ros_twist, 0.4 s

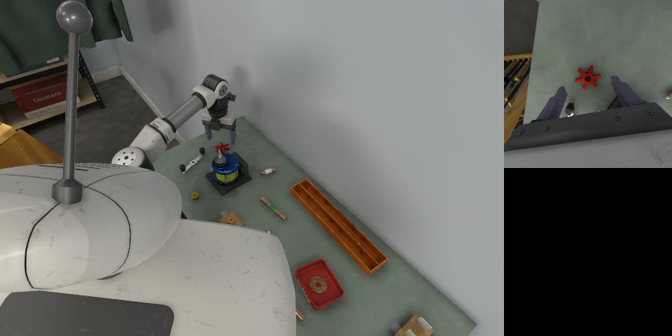R 860 31 50, 0 0 -100, -18 -98 0, 83. Camera 28 -186 826, 67 8 -74, 11 -99 -1

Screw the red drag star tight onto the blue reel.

twist: {linear: {x: 0.001, y: 0.000, z: -0.038}, angular: {x: 0.00, y: 0.00, z: -0.03}}
gripper: {position: 0.068}
